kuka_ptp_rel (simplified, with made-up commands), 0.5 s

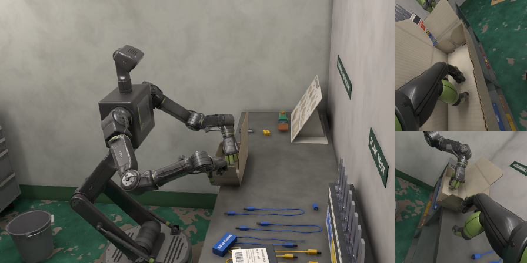R joints 39 48 -17 84 101 -86 -58, 489 -279 110, 7 27 -96, 26 93 27, 43, tips 15 18 124, 24 76 125, 6 76 125, -10 41 66, -21 39 60. L joints 48 15 -45 86 59 -78 -31, 506 5 18, 6 4 -100, -24 97 3, 29, tips 15 -24 124, 24 -67 124, 7 -70 125, -10 -40 67, -22 -39 59. Torso joints 369. Base. Camera 780 -1769 992, -21 89 -40, 98 20 -7

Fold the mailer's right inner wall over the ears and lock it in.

R: PTP_REL {A1 7.77, A2 -8.81, A3 -5.32, A4 -4.60, A5 0.48, A6 -5.95, A7 -3.36}
R: SET_middle({middle_x 0.9, middle_y -0.9, middle_z 0.1})
L: GRIP(43.6)
L: SET_index({index_x -1.2, index_y -0.9, index_z 0.0})
